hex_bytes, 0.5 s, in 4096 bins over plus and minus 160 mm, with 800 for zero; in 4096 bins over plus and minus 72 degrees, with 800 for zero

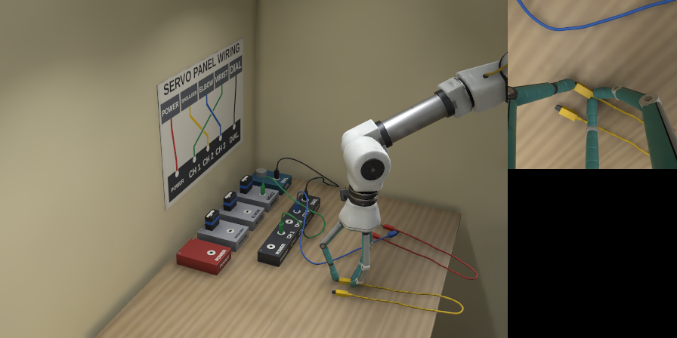R 224 813 1062, -2 100 1, 97 2 -24, 20, tips 0 -33 199, 7 4 200, -8 4 201. Base. Camera 1587, 0 46 89, 100 -1 0

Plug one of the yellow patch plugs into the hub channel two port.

8018057D5800800800F1C8007FF8097A37F67E9800800800800800800
